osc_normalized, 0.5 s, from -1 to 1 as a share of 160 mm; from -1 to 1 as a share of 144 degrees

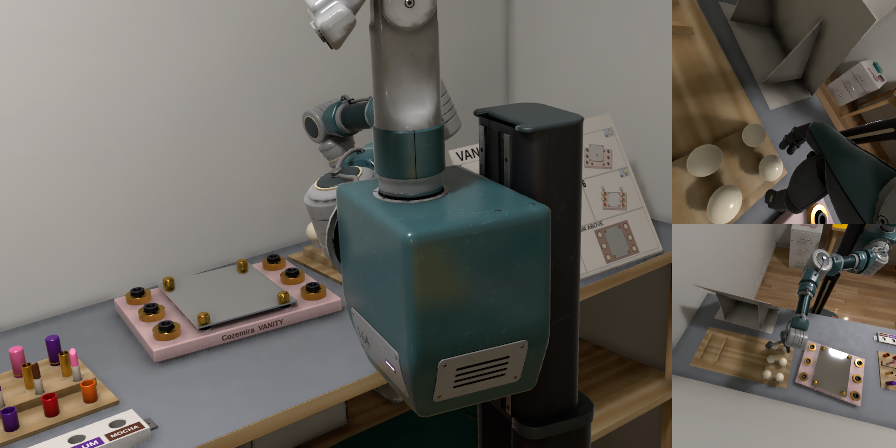R -154 -702 109, 17 -18 -97, -66 71 -24, 60, tips 15 9 125, 24 84 126, 6 84 125, -10 40 66, -21 39 60. Base. Camera 414 821 677, -30 -90 -32, -94 34 -7

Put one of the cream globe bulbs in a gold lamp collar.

[0.007, 0.003, -0.081, 0.000, 0.000, 0.000, -0.26, 0.000, 0.000, 0.000, 0.000, 0.000, 0.000, 0.000, 0.000, 0.000, 0.000, 0.000, 0.000, 0.000, 0.000, 0.000, 0.000, 0.000, 0.000]
